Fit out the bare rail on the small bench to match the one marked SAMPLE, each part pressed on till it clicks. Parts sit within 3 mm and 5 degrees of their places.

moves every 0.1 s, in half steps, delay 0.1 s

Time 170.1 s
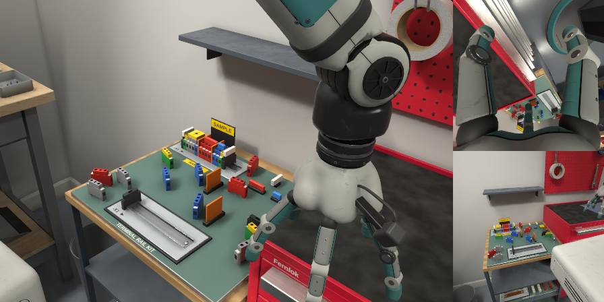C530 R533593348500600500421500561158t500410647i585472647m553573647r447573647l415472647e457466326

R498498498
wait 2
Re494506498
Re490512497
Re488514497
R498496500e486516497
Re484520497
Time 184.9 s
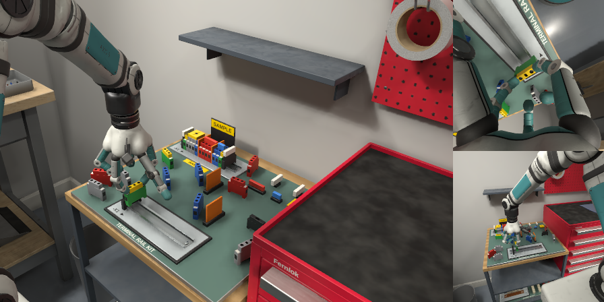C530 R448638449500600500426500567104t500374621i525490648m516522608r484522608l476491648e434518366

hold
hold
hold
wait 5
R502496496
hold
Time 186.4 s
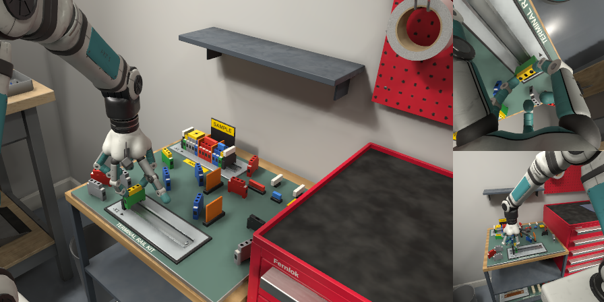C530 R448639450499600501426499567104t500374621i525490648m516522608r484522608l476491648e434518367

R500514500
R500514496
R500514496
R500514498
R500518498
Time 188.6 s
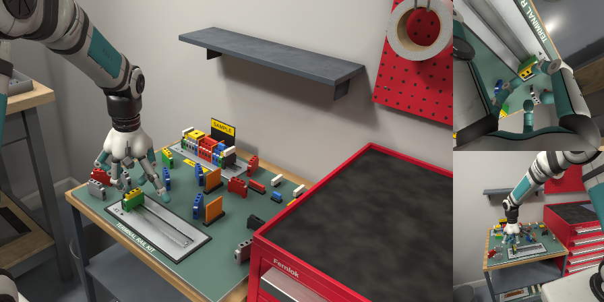C530 R448638450498600501426498568104t500374621i523492645m516522608r484522608l479493645e434518366

Ri506499501l495498500
Ri506498501l495498501
Ri506498501l494498501
Ri506498501l493498501
Rl494498501
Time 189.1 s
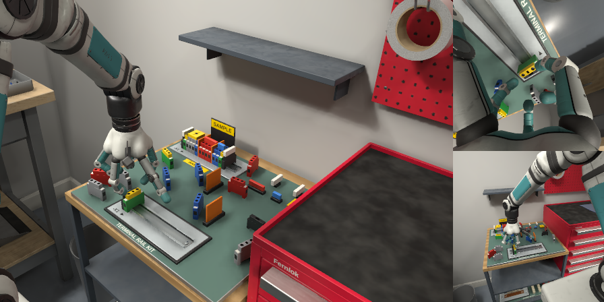C530 R448638450498600501426498568104t500374621i531490646m516522608r484522608l473491646e434518366

Rl495498501
hold
hold
R496488506500484500500t500503503l499500500
R489478517500464498500
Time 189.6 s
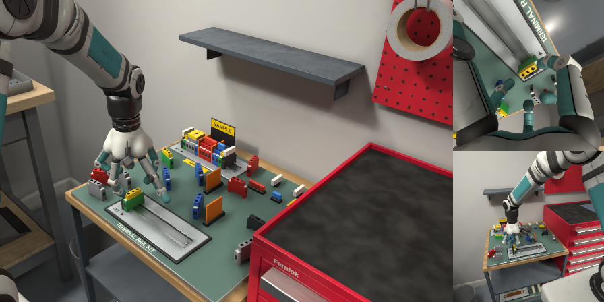C530 R448638450498600501426498568104t500374621i535489647m516522608r484522608l466489647e434518366

R482482529500442498500
R479494539500424498500
R477500543500414498500t500499499
R475500544502412498500
R473500544502412498500
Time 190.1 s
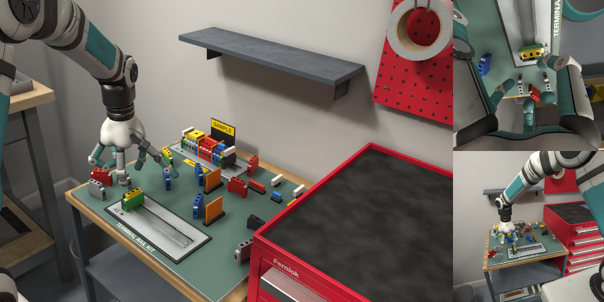C530 R443636459499600500402499518102t500377625i535489647m516522608r484522608l465489647e433521372

R473500544500412498500
R477502543500416500500
R480506537500424500500
R484512527500442500500
R489518517500460500500
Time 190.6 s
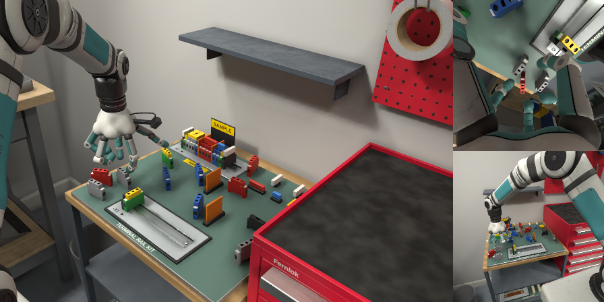C530 R436637472500600500421500439102t500377624i535489647m516522608r484522608l465489647e430528382

R493512508502480500500
hold
hold
hold
R500498498500500500500
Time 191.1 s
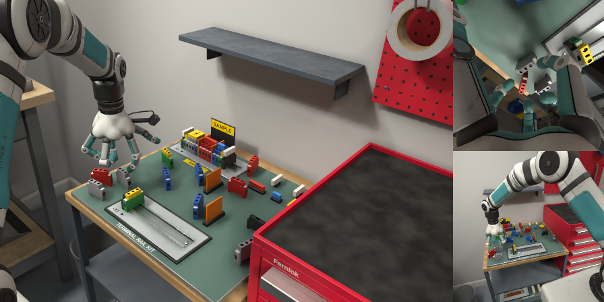C530 R435639474500600500429500429102t500377624i535489647m516522608r484522608l465489647e430529383

hold
hold
R502508498t500497497
R504518498
R502522498
R500520498t500500501
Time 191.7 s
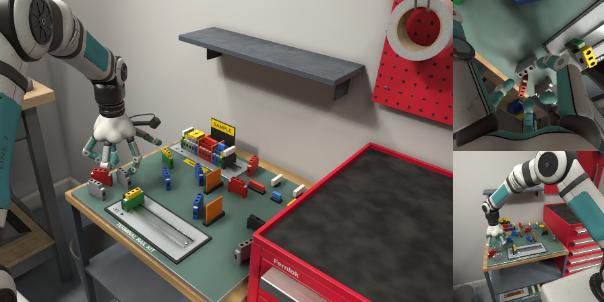C530 R435642474500600500429500429104t500374621i535489647m516522608r484522608l465489647e430530384

R500512496
Rt500501501
Rt500501501
Rt500499500
Ri496501501l504501501
hold
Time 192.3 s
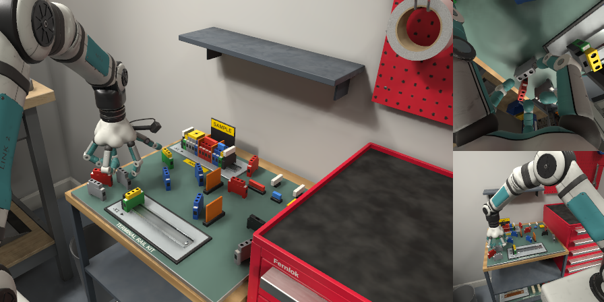C530 R435645474500600500429500429103t500375623i535489647m516522608r484522608l465489647e430531385

Rt500501501l504501501
Rt500501501i495502500l504501501
Ri495502500l505502500
Rt500499499i495502500l506502499
Ri494502499l506502499
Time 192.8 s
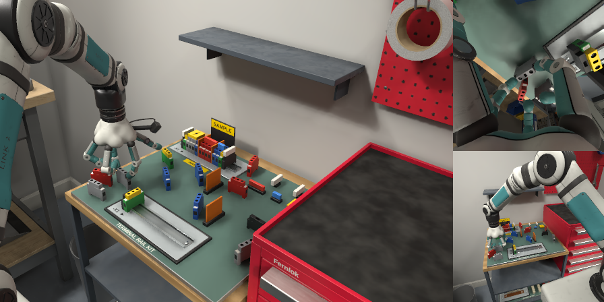C530 R435645474500600500429500429103t500375623i528491648m516522608r484522608l472491648e430531385

Ri494502499l506502499
Rt500501501i493502498l506502498
Ri492502497l507502498
Ri491501496l509502497
Rt500499499i490500496l509501496
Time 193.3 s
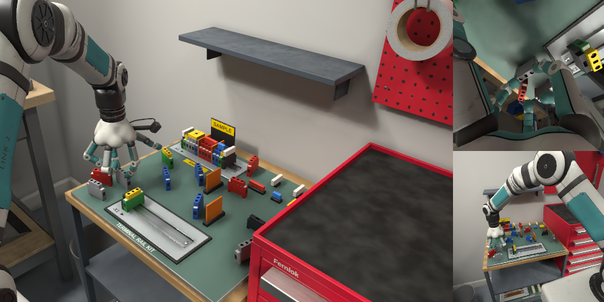C530 R435645474500600500429500429103t500375623i525493648m516522608r484522608l475493648e430531385

Rl510500496
R500494498i490499496l510499496
R500476498
R502450496500502500500
R505422488500514500500
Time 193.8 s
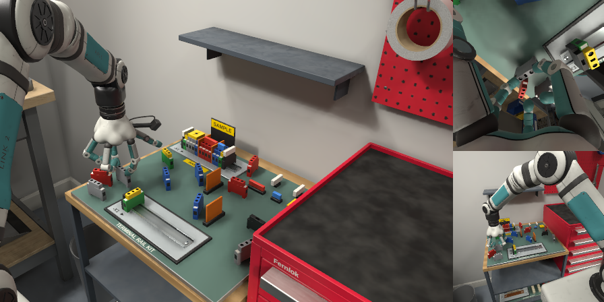C530 R436640474500600500429500430104t500374622i524492648m516522608r484522608l475492648e430530383

R511406479500528500500
R520412463500552500500
R529432450500574500500
R534458442500584500500
R534480442500586500500
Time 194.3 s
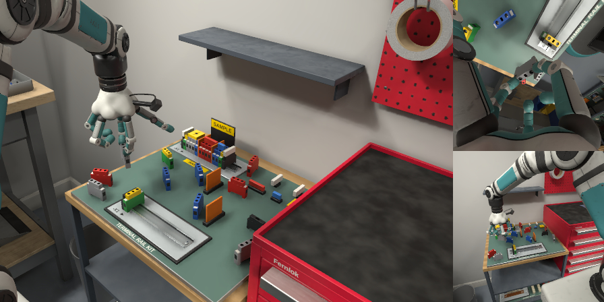C530 R441622465500600501406500467104t500374622i524492648m516522608r484522608l475492648e431521372

R534492442498588500500
R534498442498588500500
R534512440500588500500
R532530444500584500500
R520556463500562500500
